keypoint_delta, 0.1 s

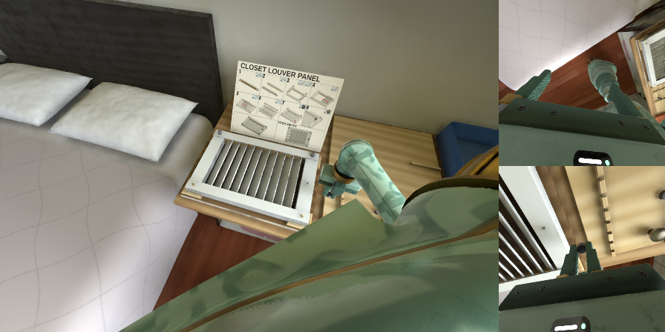R 267 631 314, 0 100 0, 93 0 -37, 16. L -537 147 59, 0 100 0, 88 0 47, 110. Base. Head -28 56. Camera 1516, 0 83 56, 100 0 0

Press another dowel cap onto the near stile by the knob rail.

R453500477512500494483500508 L500500500 B500500500
